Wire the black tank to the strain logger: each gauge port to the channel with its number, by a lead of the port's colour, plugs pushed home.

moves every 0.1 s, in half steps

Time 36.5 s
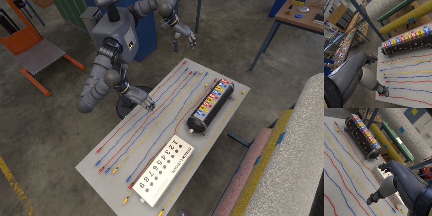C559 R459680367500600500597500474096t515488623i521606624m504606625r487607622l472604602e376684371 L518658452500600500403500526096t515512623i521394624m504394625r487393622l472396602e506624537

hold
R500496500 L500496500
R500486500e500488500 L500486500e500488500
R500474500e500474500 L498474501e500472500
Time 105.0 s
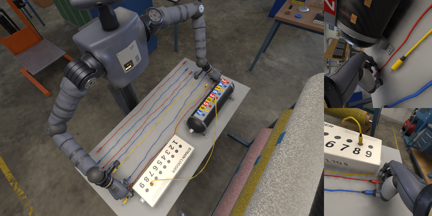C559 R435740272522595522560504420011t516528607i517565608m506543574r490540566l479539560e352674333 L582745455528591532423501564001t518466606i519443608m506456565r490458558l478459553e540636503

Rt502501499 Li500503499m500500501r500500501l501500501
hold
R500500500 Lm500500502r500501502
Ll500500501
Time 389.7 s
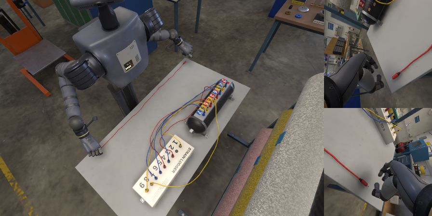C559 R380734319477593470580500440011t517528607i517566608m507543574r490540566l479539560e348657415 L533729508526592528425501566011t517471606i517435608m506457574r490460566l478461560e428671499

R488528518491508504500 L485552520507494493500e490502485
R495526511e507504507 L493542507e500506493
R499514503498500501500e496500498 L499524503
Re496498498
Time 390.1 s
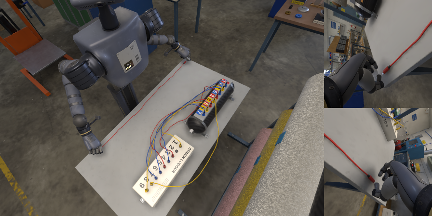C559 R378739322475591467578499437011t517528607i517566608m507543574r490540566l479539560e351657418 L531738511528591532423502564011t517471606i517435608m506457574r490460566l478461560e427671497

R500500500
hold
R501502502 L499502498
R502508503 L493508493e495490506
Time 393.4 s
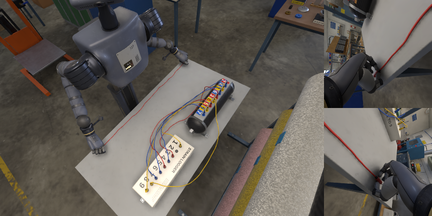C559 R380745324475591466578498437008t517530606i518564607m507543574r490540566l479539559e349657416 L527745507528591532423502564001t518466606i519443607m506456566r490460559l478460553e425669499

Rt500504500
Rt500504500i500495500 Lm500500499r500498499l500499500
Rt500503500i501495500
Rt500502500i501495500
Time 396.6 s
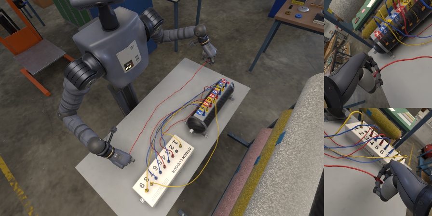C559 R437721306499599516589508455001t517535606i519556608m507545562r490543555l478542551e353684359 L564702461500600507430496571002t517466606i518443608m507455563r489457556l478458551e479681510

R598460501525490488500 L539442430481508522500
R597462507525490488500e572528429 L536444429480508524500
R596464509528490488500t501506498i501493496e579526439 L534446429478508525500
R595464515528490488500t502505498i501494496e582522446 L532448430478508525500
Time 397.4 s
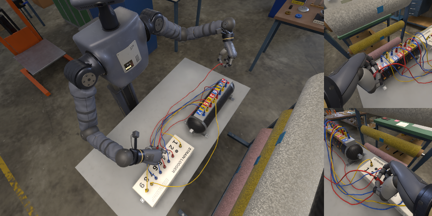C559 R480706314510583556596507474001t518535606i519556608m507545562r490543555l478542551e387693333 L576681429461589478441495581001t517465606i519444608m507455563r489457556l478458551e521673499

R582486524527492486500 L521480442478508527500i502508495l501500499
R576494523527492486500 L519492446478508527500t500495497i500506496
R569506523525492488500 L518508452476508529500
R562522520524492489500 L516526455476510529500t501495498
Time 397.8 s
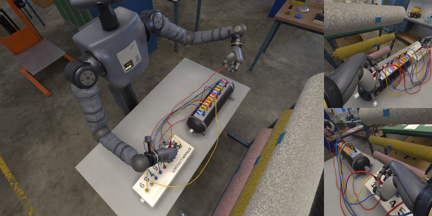C559 R494704319512570570598503480001t518535606i519556608m507545562r490543555l478542551e403695332 L579679419443576468447496585001t517465606i519444608m507455563r489457556l478458551e530673487

R551540514520494491500 L514542464480508524500
R536554507511496495500 L514560474485504517500t501494498
R521558503t501507497i502492495e523506516 L509564484490502510500t501493497i502508495
R508550502t501509496i502491494 L503552493t501491496i502509494
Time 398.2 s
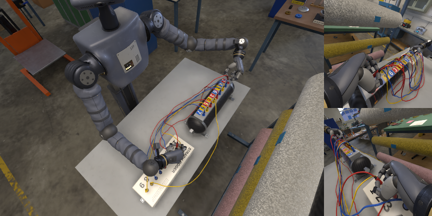C559 R503716322512562577599500484001t518535606i519556608m507545562r490543555l478542551e411696335 L582692412432562462452500588001t518465606i519444608m507455563r489457556l478458551e531676478

R500534500i502491495 L500534500500500500500t501490495i502510494
Rt500506497i501494497
Lt500495498i501506497m500500499
R500500500 L500500500
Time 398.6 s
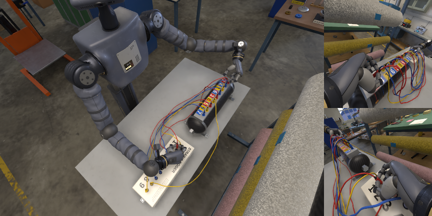C559 R503719322512563577599500484001t518535606i519556608m507545562r490543555l478542551e412696336 L582695412432562462452500588001t517465606i519444608m507455563r489457556l478458551e531677477

Li501506496
hold
hold
R498506494 L504504502
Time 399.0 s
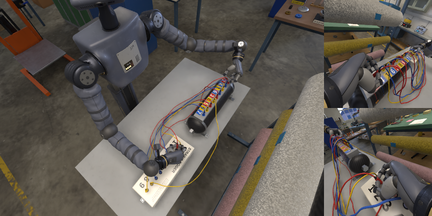C559 R503719322512563577599500484001t518535606i519556608m507545562r490543555l478542551e412696336 L582695412432563462452500588001t517465606i519444608m507455562r489457556l478458551e531677477

R494512487 L509508503
R495508489
hold
hold
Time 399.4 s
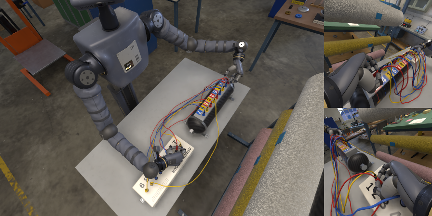C559 R503721320512563577599500484001t518535606i519556608m507545562r490543555l478542551e412696335 L583696412432563462452500588001t517465606i519444608m507455562r489457556l478458551e531677477

hold
L499502503501502497500
R501502497
R501506497 L500504500
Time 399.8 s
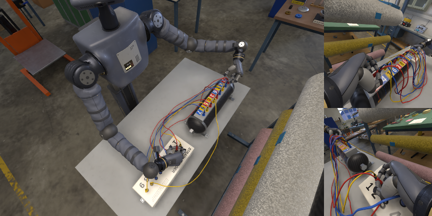C559 R503721320512563577599500484001t518535606i519556608m507545562r490543555l478542551e412696335 L583697413432563463452500588001t517465606i519444608m507455562r489457556l478458551e531677477

R499506498 L500506500
R500506500 L501506502
R500506500 L501506502
Rt501508497i501492496
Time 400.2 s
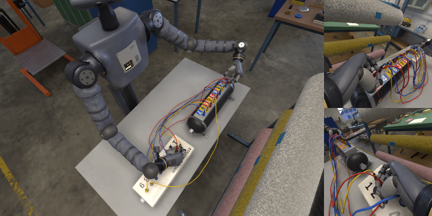C559 R503722320512563577599500484001t518535606i519556608m507545562r490544555l478542551e412696335 L583698413432563463452500588001t517465606i519444608m507455562r489457556l478458551e531677476

R500504500t501509496i501491495 Lt501494497i502507495m500500501
Rt501511495i502489494 Lt501492497i502509495
R500504500500502500500t501512494i502488493 Lt501491496i502510494
Rt501514493i501487492 Lt501489495i502511493
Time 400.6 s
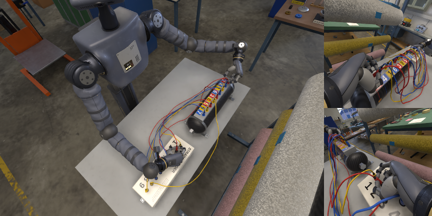C559 R503723319512563576599500484001t519535606i523555608m507545562r490544555l478542551e412696335 L583698413432564463452500588001t518465606i519444607m507455563r489457556l478458551e531677476

R500500500t501515492r500499500 Lt501488494i502512492
Rt501515492i500487492 Li503513492
hold
hold
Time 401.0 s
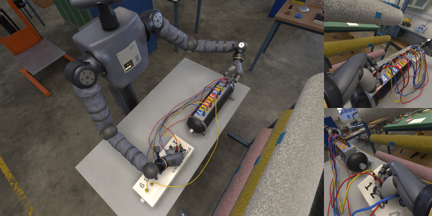C559 R503722319513563576599500484001t518535606i519556608m507545562r490543555l478542551e412696335 L583698413432564463453500588001t518465606i519444608m507455563r489457556l478458551e531677476

L500494500
R498502501500500500500 L500486500
L499482498t501489495i503511493
L496484498t500494497i502508495m500500499
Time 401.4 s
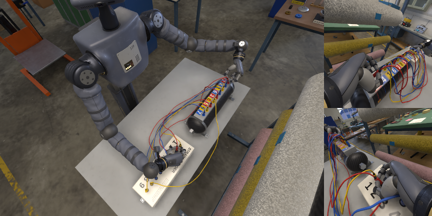C559 R503723320512564576599500484001t518535606i519556608m507545562r490543555l478542551e412696335 L583696413432563463452500588001t518465606i519444608m507455563r489457556l478458551e532677477

Lt500495498i502506496
L497498499
Li501506496
L499498498
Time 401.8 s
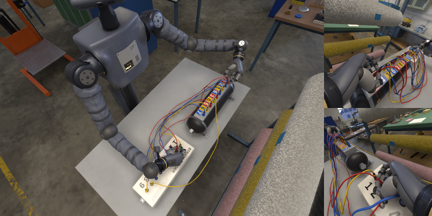C559 R503722320512563576599500484001t518535606i519556608m507545562r490543555l478542551e412696335 L582695413432563463452500588001t518465606i520444608m507455562r489457556l478458551e531677477

hold
hold
hold
hold
L500508500498498501500
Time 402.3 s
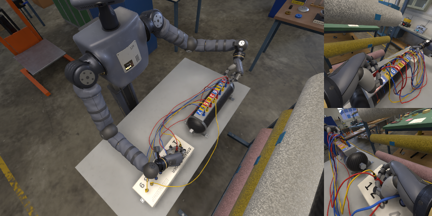C559 R503722320512563576599500484001t518535606i519556608m507545562r490543555l478542551e412696335 L582694413432563463452500588001t518465606i519444608m507455562r489457556l478458551e531677477

L502516499
hold
L500502500
hold
hold
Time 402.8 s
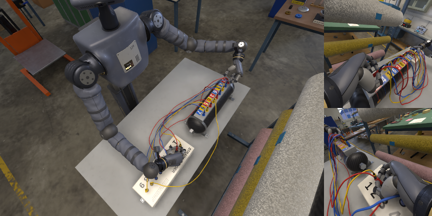C559 R503722320512563576599500484001t518535606i519556608m507545562r490543555l478542551e412696335 L583697413432563462452500588001t518465606i519444608m507455562r489457556l478458551e531677477

L500500500
hold
L500502500
L500504500
L500504500
L500506500
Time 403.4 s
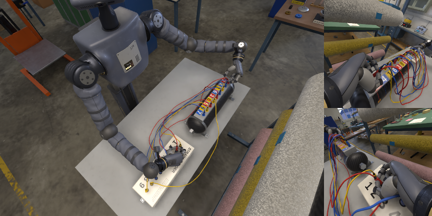C559 R503722320512563576599500484001t518535606i519556608m507545562r490543555l478542551e412696335 L583697413432563462452500588001t518465606i519444608m507455562r489457556l478458551e531677477

L500506500
L500504500
L500502500503500501500
L500502500
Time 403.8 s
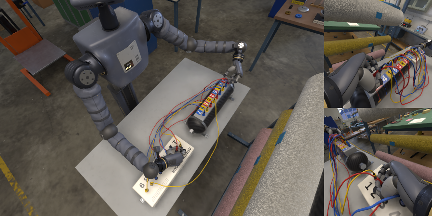C559 R503722320512563576599500484001t518535606i519556608m507545562r490543555l478542551e412696335 L583698413432563463452500588001t518465606i519444608m507455562r489457556l478458551e531677476

L500502500500500500500
Li501507496m500500501
Lt501493497i501508495
Lt501492496i501509494
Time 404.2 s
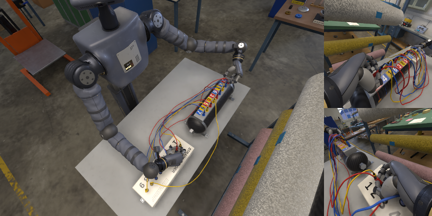C559 R503722320512563576599500484001t518535606i519556608m507545562r490543555l478542551e412696335 L583698413432563463452500588001t518465606i519444608m507455562r489457556l478458551e531677476

Rt502521487i503481486 L501500502t502486493i503514490l500500501
Rt503522486i504480485 L505500504499500503500t502481489i504518486
R499502496 L508500504498500504500t503480488i505519485
R499502491504502499500t503522486 L509502506498500504500
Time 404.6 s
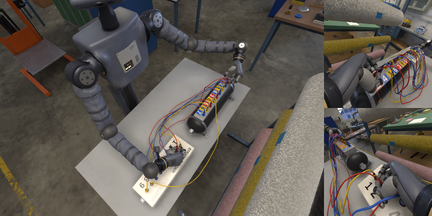C559 R503722320512563576599500484000t518535606i519556608m507545562r490543556l478542551e412696335 L584698413431562462452500588001t518465606i519444608m507455563r489457556l478458551e532677476

R497502488506502498500 L509502506498500504500l501500500
R497502485506500498500i505479484 L511502505499500506500
R498502482506500498500 L512502507499500506500
R498502482507502500500 L512502507
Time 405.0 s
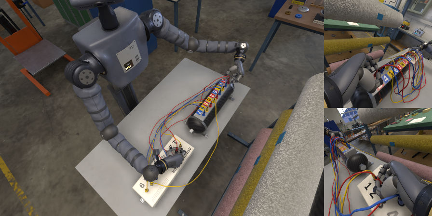C559 R503722318513559579599500484000t519535606i519556609m507545562r490543556l478542551e413695334 L585698414429558461452500588001t519465606i518443608m507455563r489457556l478458551e534675474

R494502485 L509502506499500503500
L505502507
R496504491
R497506492 L501504502
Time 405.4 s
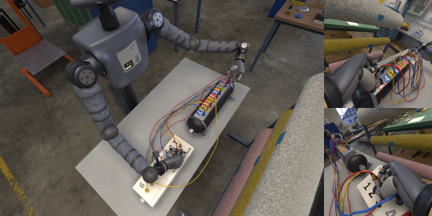C559 R502722317514558580599500483000t519535606i519556609m507545562r490543556l478542551e413695333 L586698414428557461452500588001t519465606i518443608m507455563r489457556l478458551e535675474

L501506502
R495508493 L501508504
R495508493
R497508495 L502510503
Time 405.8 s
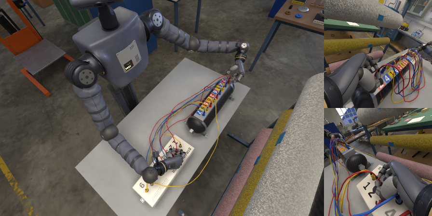C559 R502723317514558580599500483000t519535606i518556609m507545562r490543556l478542551e413695333 L586698414428557460452501588001t519465606i518443608m507455563r489457556l478458551e535675473

R497508495
L499510506t501481489i505520484
R494510495 L499508506
hold
